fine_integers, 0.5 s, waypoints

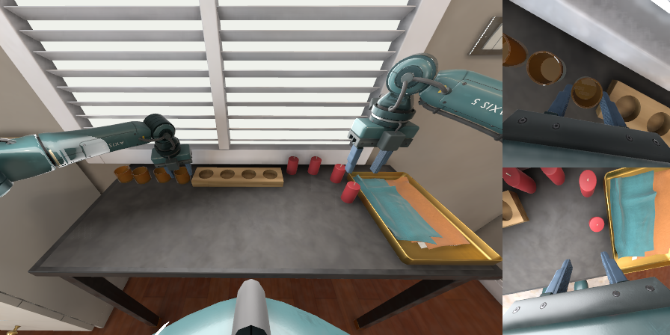R 450 -283 173, 1 0 -100, -1 -100 0, 55. L 586 256 41, 27 6 -96, 25 -97 1, 52. Base. Head 0 38. Camera 116 0 434, 79 0 -62, 0 -100 0
45025,-28262,17262,31400,-223,95,5452,58638,25615,4146,-30608,-3835,-4377,5151,0,0,0,-2,6641

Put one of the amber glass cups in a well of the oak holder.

45024,-28263,17263,31397,-205,88,5452,58570,25527,6722,-30615,-3833,-4368,4685,-1,-18,0,-30,6655
